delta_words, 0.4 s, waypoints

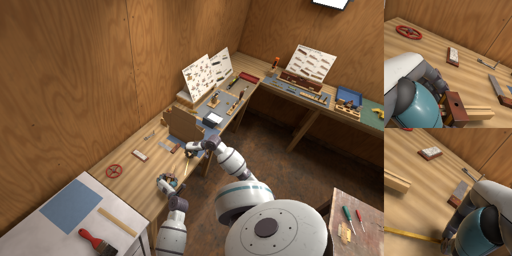R 107 1157 839, -8 100 3, -91 -9 41, 0, tips 20 49 153, 25 68 155, 9 54 83. L -19 1158 657, 22 55 80, 97 -1 -26, 50, tips 22 -22 153, 29 -92 154, 6 -92 154. Base. Camera 1191, 8 72 69, 99 -11 0

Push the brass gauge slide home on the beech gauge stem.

R up 23 near 1t505521492i504478491m500501496 L down 1 tipaway 0 close 15t501466491i500521495m500513497 B500500500
